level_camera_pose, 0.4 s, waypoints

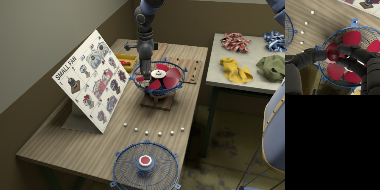R -9 579 870, -1 100 1, -4 -1 100, 17, tips 0 -21 157, 15 19 160, -15 18 160. Base. Camera 782, -3 62 78, 100 4 0
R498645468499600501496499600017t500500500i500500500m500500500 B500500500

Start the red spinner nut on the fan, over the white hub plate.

R514647486500600500482500598002t500508497i500491495m500491496
